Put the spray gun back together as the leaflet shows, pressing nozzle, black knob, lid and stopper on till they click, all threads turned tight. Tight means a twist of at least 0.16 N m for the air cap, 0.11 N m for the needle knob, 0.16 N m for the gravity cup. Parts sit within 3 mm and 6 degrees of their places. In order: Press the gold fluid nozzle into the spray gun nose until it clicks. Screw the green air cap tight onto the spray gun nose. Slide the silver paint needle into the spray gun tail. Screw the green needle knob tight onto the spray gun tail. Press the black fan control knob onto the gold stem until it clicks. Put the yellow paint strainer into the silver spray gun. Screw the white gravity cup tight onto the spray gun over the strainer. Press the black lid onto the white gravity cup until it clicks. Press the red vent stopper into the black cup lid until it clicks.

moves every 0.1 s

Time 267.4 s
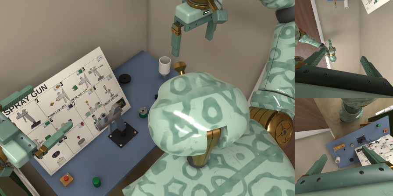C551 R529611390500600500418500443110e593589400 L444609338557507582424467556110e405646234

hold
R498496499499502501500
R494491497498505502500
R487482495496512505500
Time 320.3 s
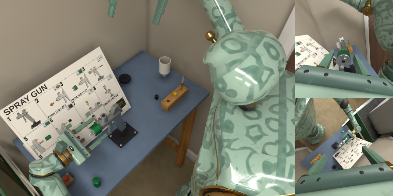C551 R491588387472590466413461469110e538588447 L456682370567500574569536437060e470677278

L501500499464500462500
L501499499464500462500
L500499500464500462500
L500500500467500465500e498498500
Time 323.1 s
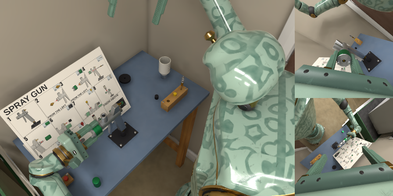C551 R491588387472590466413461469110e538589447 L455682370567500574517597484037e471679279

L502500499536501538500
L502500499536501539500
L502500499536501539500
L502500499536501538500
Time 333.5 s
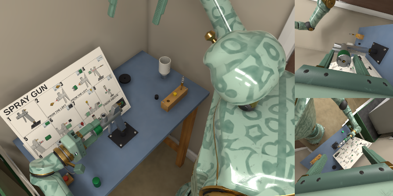C551 R491588387472590466413461469110e538589447 L456682370568500574505600495060e471679280

L501500500464500462500
L500499499464500462500
L500499499463500462500
L500500500463500462500
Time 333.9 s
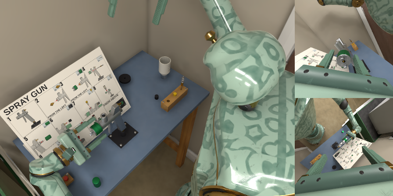C551 R491588387472590466413461469110e538589447 L456682370568500573554567450060e470678279

L501500500464500461500
L501499500464499462500
L501499500464500462500
L501499500464500462500
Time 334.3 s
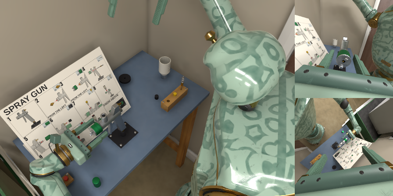C551 R491588387472590466413461469110e538589447 L456682370568500574574497432060e469677278

L500500500464500462500
L500500499464500463500
L500500499470500468500
L501499500478500476500
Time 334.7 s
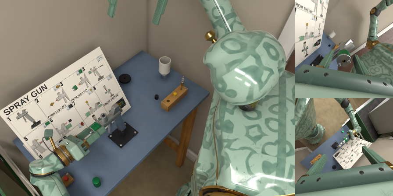C551 R491588387472590466413461469110e538589447 L456682370568500574556435448060e468675277

L501500500488500487500
hold
hold
L501499500500500500500
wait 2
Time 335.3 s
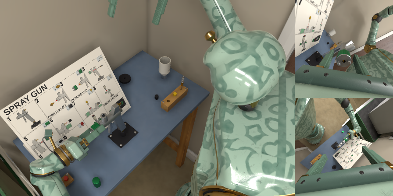C551 R491588387472590466413461469110e538589447 L456682370568500574551428453060e468674277

L500500500500500500460
L500500500500500500460
L501499500500500501460
L500499500500500501490
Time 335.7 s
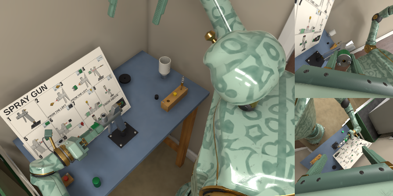C551 R491588387472590466413461469110e538589447 L456682370568500574551428453037e468674277

L500499500501500502490
L500499500508500508490
L500499500517500517500
L501499500526500527500
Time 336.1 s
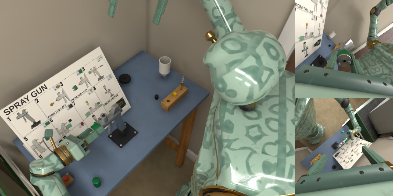C551 R491588387472590466413461469110e538589447 L456682370568500574562446443037e468675277

L501499500533500534500
L501499500536500537500
L501499500536500538500
L501499500536501538500
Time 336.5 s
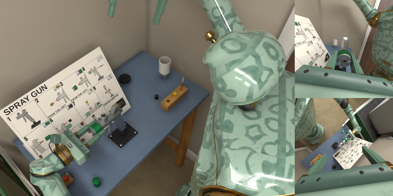C551 R491588387472590466413461469110e538589447 L456682370567501574573517434037e469676278

L501499499537501538500
L501499499537501538500
L501499499536501538500
L502499499536501538500
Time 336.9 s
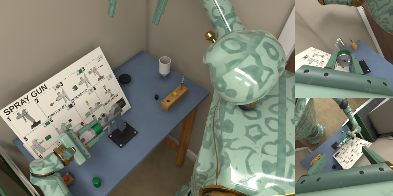C551 R491588387472590466413461469110e538589447 L456682370567500574544580460037e470678279

L502499499537501539500
L502499499536501539500
L502499499536501538500e503505504
L502500499536501538500
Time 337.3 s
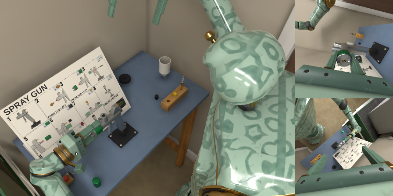C551 R491588387472590466413461469110e538589447 L456682370567500574491599508037e471680280

L502500499536501539500
L502500499536501539500
L502500499536501538500
L502500499536501538500
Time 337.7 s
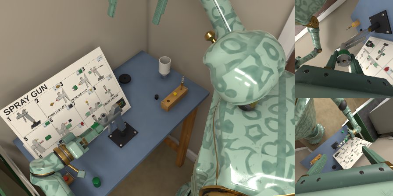C551 R491588387472590466413461469110e538589447 L456682370567500574443563552037e472681280

L502500499536501539500
L501501499536501539500
L501501499536501538500
L501501499536501538500
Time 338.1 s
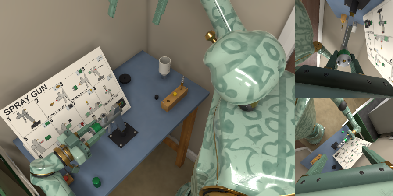C551 R491588387471590466413461469110e538589447 L456682370567500574426493567037e473681281

L501501499535501538500
L501499500530501533500
L501498499524501526500
L501499500514501515500
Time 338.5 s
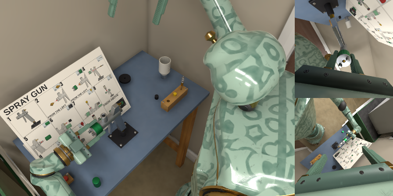C551 R491588387471590466413461469110e538589447 L456682370567500574440442555037e473682281

L501500500
hold
hold
L501500500502501502523
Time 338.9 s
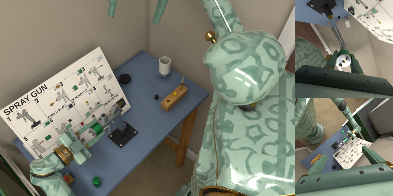C551 R491588387472590466413461469110e538589447 L456682370567500574441440554039e473682281

hold
L501499500501500501500
hold
hold
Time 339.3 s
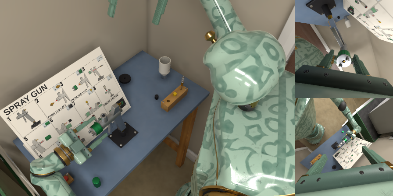C551 R491588387472590466413461469110e538589447 L456682370567500574442439553060e473682281

hold
L501497498
L503494495
L506487490
L508481486499499501500
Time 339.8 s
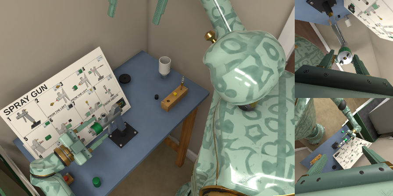C551 R491588387472590466413461469110e538589447 L457680368567500574442439553060e473682278

L509474482497496504500e505503474
L509469479494492508500e505500467
L504466479491487513500e501492463
L498467479489484517500e497483463
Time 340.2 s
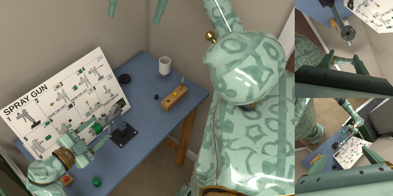C551 R491588387472590466413461469110e538589447 L460667360558514580443437552060e475682265

L491471479488483518500
L486476478487483518500
L483481475487482518500
L482484470487482518500
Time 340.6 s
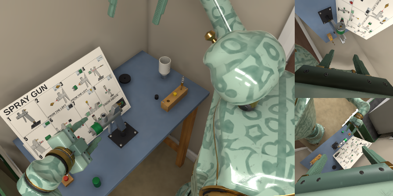C551 R491588387472590466413461469110e538589447 L455657351529542586447432550060e473671251

L482486465487482518500
L483485461487483518500
L484482458488484517500
L486480458490486515500
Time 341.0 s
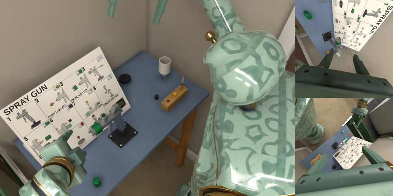C551 R491588387472590466413461469110e538589447 L448650335494560580453428551060e475657236

L490482467494491509500
L495487480497497503500
L498493491
hold
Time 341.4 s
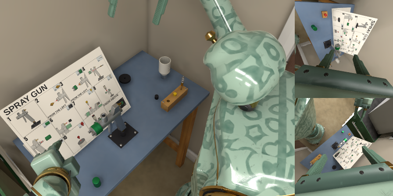C551 R491588387472590466413461469110e538589447 L445644325483564575455427551060e479651230

L501499500500500500500
hold
hold
hold
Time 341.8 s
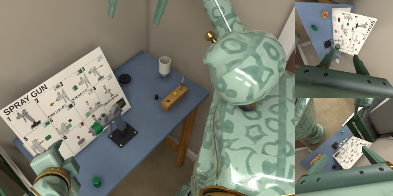C551 R491588387472590466413461469110e538589447 L445644325483564575454427551060e479651230

B499504497
B498510492
B497517485
L500500498 B495524480
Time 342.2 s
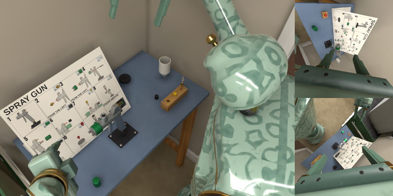C551 R492588384471590467413461472110e541589444 L444644324485564576456427553060e476651228

B494531475
B493537470
B492542465
B491546462
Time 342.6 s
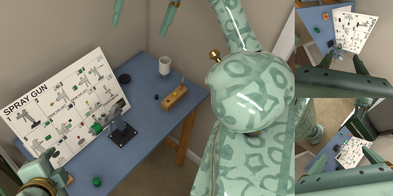C551 R494588376468590470410461480110e548589432 L441644320492564577461427557060e465651222

B491549460
B491552458
B491553457
B491552457
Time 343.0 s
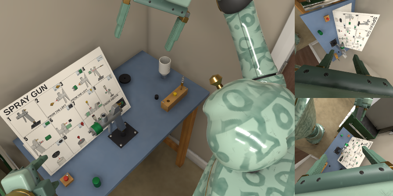C551 R496588363464590474409461491110e557589413 L437644314502564577468427561060e449651215

B491551458
B491549460
B492546462
B492541466
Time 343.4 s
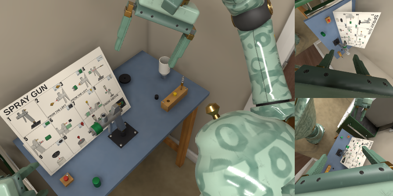C551 R497588353462590478408461500110e563589394 L433644310509564576475427564060e432651210

B493536470
B494530475
B496524480
B497517486
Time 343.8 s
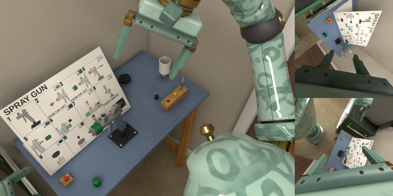C551 R497588345460590481408461508110e566589381 L430644308516564575480427566060e422651208

B498510493
hold
hold
hold
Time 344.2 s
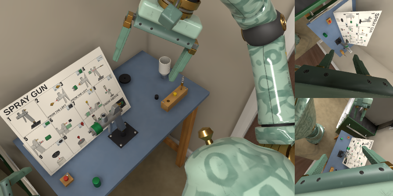C551 R497588344460590481408461508110e566589379 L429644308516564575480427566060e420651207

hold
hold
hold
hold
R498506503500500500460
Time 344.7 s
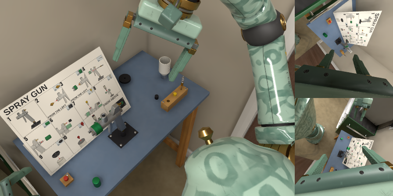C551 R497588344460590481408461508110e566589379 L429644308516564575480427566060e420651207

R494513508500500500460
R488525515500500500460
R484535522500500500460
R484542527500500500462
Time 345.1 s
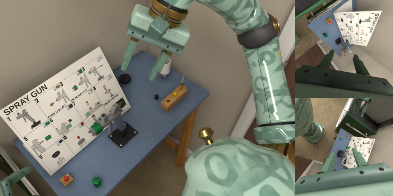C551 R492598350460590481408461508038e565595383 L429644308516564575480427566060e420651207

R488545529
R496545531499504501500
R505543533498509502500
R515539535495518503500
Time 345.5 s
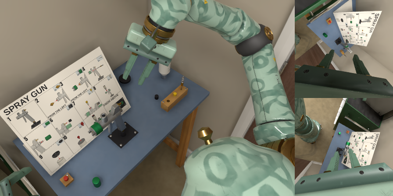C551 R489616363458589482410460515030e570608390 L429644308516564575480427566060e420651207

R523535535493526504500
R529531534492532505500
R533529534491534505500
R535528534491536506500
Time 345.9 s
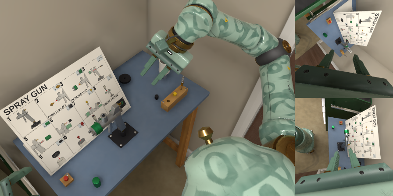C551 R500630378446584493428458555030e591622393 L429644308516564575480427566060e420651207

R536528535490537506500
R536528535490538506500
R535529536490538506500
R534531536490538506500
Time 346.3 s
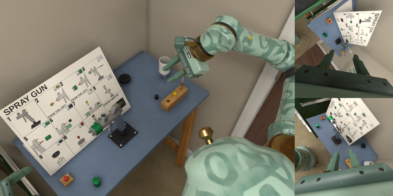C551 R515643393440579513472464589030e613631386 L429644308516564575480427566060e420651207

R533532536490538506500
R531534537490538505500
R529535537490537505500
R526538537491536506500
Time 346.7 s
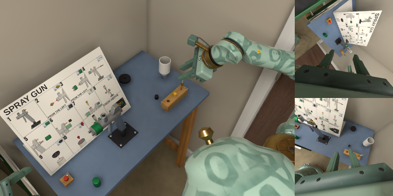C551 R528657409446577533526478594030e626633377 L429644308516564575480427566060e420651207

R523539537491535506500
R519541537492532505500
R515542537492530504500
R510543535493527504500
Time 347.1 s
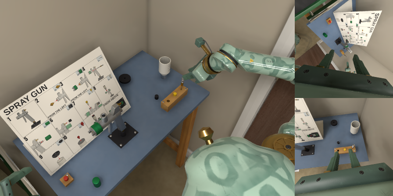C551 R536674425458578546567493574030e627634376 L429644308516564575480427566060e420651207

R506541531495523503500
R502531523497516502500
R500520515498510501500
R500509507
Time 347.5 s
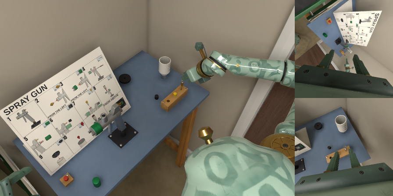C551 R537687435467580550584500555030e622637380 L429644308516564575480427566060e420651207

R500502502
R500499500500500500500
hold
R499500500
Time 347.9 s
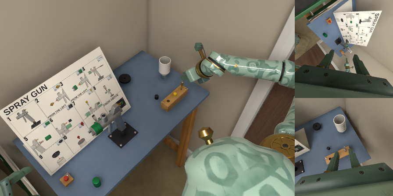C551 R537688436468580550584500554030e622637381 L429644308516564575480427566060e420651207

R498502501
R497504503
R495508507
R494512510
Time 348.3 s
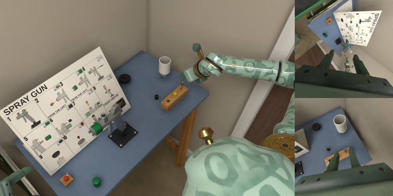C551 R535691438468580550584500554030e620638382 L429644308516564575480427566060e420651207

R494514510
R495512508
R497507505
R499504502
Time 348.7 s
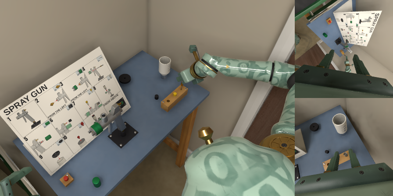C551 R533695441468580550584500554030e617640384 L429644308516564575480427566060e420651207

hold
hold
hold
R500499499500500500470
hold
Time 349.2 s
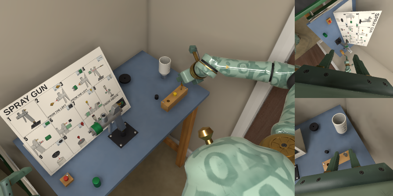C551 R533695441468580550584500554015e616641384 L429644308516564575480427566060e420651207

hold
hold
R500498500
R500494500
R500488500
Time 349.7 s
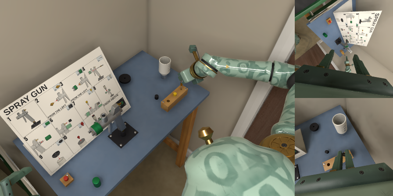C551 R533694441468580550584500554010e616640384 L429644308516564575480427566060e420651207

R500481500
R500473500500501501500
R500467501499501501500
R495465504493505504500e493492505
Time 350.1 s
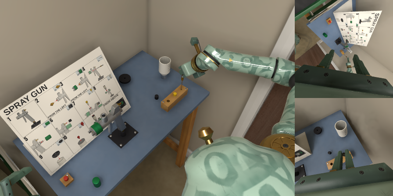C551 R533684441468580550585501553010e617639384 L429644308516564575480427566060e420651207

R487463509484511508500
R478465514477516513500
R470472516472518515500
R466478515471518517500
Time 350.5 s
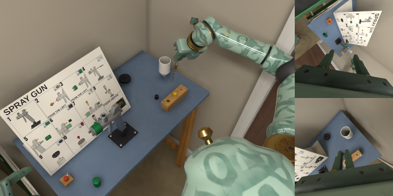C551 R525671446462587531591529531010e605636390 L429644308516564575480427566060e420651207

R463483511471517517500
R462487503471516516500
R461492494470515515500
R464497481469512512500
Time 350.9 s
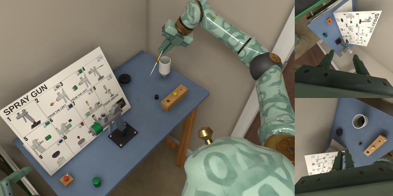C551 R509665447445584502583554492010e587636394 L429644308516564575480427566060e420651207

R470501466468509510500
R477505453468508508500
R485508445468507505500
R491510442469505503500
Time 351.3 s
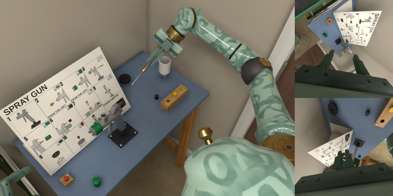C551 R498667430435571473574551457010e584642394 L429644308516564575480427566060e420651207

R495511444472505502500
R496510453477504502500
R497508467484503501500
R498505481492502500500
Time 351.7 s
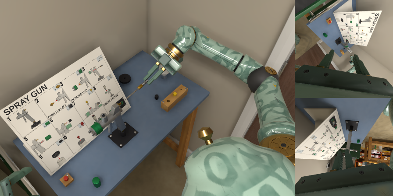C551 R496671411432558455570535438010e591650392 L429644308516564575480427566060e420651207

R500503492497501500500
hold
R501500500
hold
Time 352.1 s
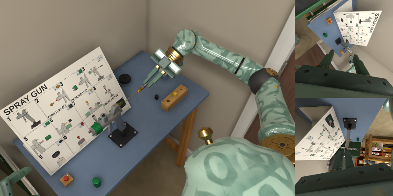C551 R496672409431556454569533436010e592650392 L429644308516564575480427566060e420651207

R500500500
R499502499
R498506500
R497511500
